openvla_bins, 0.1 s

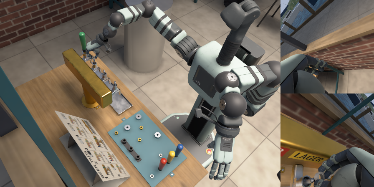R -262 -205 1284, -7 58 81, -100 -3 -6, 11, tips 12 26 105, 20 50 106, 5 49 105, -8 35 50. L 223 211 722, -7 58 81, 8 -81 59, 81, tips 13 10 103, 18 -89 104, 3 -89 105, -11 -90 102. Base. Camera 1237, 7 -58 -81

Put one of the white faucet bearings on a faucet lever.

128 133 135 128 128 128 0 128 128 128 128 128 128 128 128 128 128 128 128 128 128 128 128 128 128 255 128 128 128 128 128 128 128 128 128 128 128 128 128 128 128
